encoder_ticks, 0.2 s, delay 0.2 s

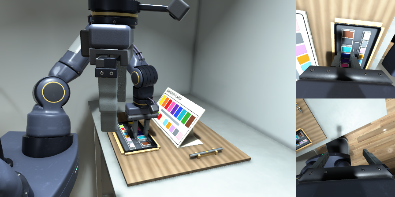R joints -37 -2 -14 97 -19 93 23, 341 -201 287, 0 0 -100, 0 -100 0, 110. L joints 31 32 48 119 -55 64 -18, 374 203 32, -4 11 -99, -94 -34 0, 29. Torso joints 429. Base. Camera 385 -518 406, 2 95 -31, 100 -1 4
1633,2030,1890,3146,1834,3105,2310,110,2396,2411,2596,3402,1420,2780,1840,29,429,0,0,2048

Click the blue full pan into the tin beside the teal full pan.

1632,2030,1890,3147,1833,3105,2310,110,2396,2412,2594,3403,1418,2780,1842,44,429,0,0,2048
